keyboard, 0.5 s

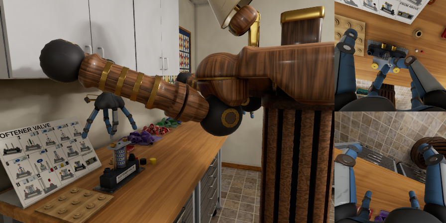R 491 278 1561, 0 100 0, -70 0 -72, 195, tips 0 -110 179, 109 0 179, 0 109 179, -109 0 179. L -264 239 995, -1 100 1, -58 -1 82, 9, tips 0 14 178, 120 0 176, 0 -15 178, -119 0 176. Base. Camera 1411, 0 15 99, 100 3 0

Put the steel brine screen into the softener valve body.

L> f20 s86 e1 x9 index -5 0 2 ring 3 0 1
